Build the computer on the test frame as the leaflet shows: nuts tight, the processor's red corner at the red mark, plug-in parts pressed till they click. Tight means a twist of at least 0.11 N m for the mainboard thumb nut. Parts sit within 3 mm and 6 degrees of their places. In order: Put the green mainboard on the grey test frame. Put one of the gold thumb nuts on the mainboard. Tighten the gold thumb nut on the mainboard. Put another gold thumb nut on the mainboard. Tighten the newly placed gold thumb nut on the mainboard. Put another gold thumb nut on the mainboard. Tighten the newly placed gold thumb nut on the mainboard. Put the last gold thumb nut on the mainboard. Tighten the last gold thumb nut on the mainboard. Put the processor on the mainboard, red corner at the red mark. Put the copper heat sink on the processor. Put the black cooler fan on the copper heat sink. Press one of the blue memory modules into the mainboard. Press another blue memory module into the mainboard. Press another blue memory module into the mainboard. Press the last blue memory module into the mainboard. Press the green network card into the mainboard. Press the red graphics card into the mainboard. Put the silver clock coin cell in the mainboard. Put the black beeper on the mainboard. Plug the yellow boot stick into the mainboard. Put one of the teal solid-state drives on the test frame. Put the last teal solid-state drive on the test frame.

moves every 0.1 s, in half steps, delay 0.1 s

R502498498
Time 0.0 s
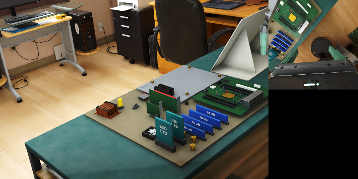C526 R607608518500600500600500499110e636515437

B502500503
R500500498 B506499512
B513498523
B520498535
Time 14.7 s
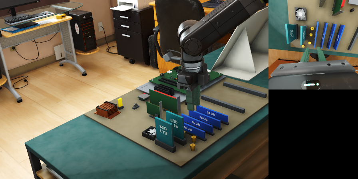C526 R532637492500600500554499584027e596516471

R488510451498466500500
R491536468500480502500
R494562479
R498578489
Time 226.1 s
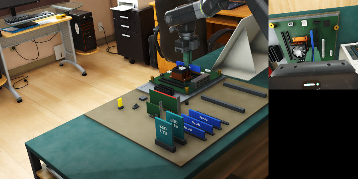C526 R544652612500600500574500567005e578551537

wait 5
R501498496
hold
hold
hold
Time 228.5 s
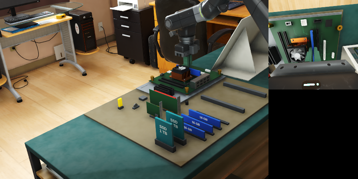C526 R544656612500600500574500568005e577553538

R500524498
R500524498
hold
R500516498
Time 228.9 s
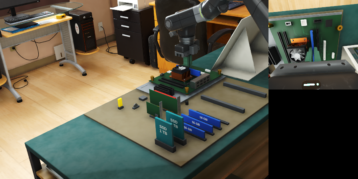C526 R544656612500600500574500568005e577553538

R500508498
R500500498
R500492498
hold
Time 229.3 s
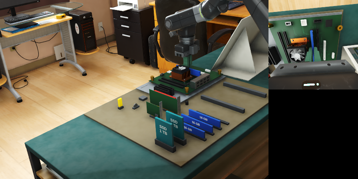C526 R544656612500600500574500568005e577553538

R500490498
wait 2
R500490498500500500510
R500490498500500500506
hold
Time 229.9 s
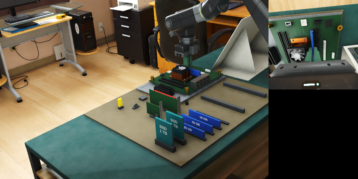C526 R544656612500600500574500568005e577553538

hold
hold
hold
hold
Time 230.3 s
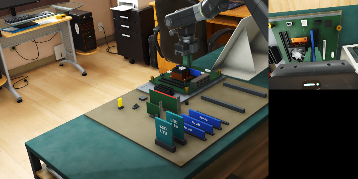C526 R544655612500600500574500568011e577552537

hold
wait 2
R502488498
R502472498
R501448494
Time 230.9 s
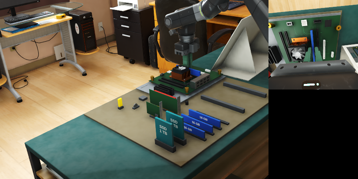C526 R544654612500600500574500568011e577552537

R500434486
R500444464
R500466439500500500509
R500488417
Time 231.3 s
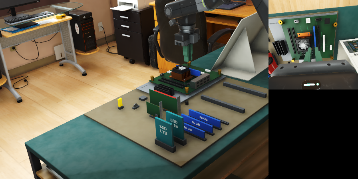C526 R544642606500600500574500568011e580545532

R501502403
R502506397
R502508395
R502508395
